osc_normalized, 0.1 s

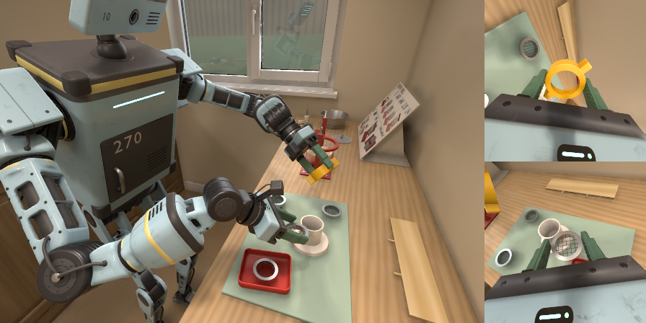R 601 -10 114, 61 54 -58, 66 -75 -1, 59. L 604 192 168, 78 -25 -57, 47 -35 81, 68. Base. Camera 707 -431 537, -44 75 -49, 87 50 -3

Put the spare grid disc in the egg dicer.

[-0.030, 0.043, 0.015, -0.001, -0.002, 0.025, 0.20, 0.000, 0.000, 0.000, 0.000, 0.000, 0.000, -0.07, 0.000, 0.000, 0.000]
